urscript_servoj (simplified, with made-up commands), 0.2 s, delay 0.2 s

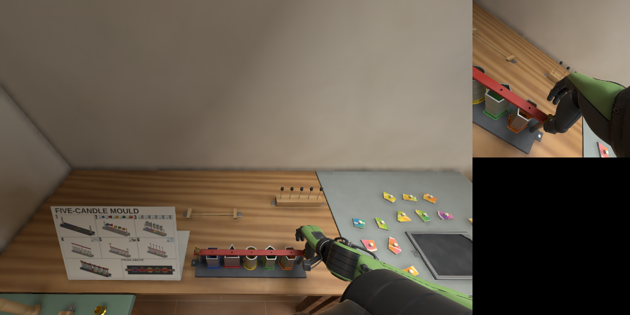R joints -44 53 124 -47 69, 295 -350 919, 4 2 -100, 94 -33 3, 44, tips 9 16 124, 24 74 125, 6 74 126, -10 40 66. Torso joints 853. Base. Camera 126 -32 1613, 67 -27 -69, -37 -93 0
servoj([-0.7765, 0.9241, 2.1660, -0.8245, 1.1967])
rq_move(139)
set_thumb([0.009, 0.016, 0.124])
set_index([0.024, 0.074, 0.125])
set_middle([0.006, 0.074, 0.126])
set_ring([-0.010, 0.040, 0.066])
set_torso([0.853])
set_base([0.000, 0.000, 0.0000])

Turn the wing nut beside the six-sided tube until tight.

servoj([-0.7408, 0.8926, 2.1513, -0.8127, 1.1941])
rq_move(168)
set_thumb([0.018, 0.017, 0.124])
set_middle([0.006, 0.074, 0.125])
set_ring([-0.010, 0.041, 0.066])
set_base([0.000, 0.000, 0.0005])
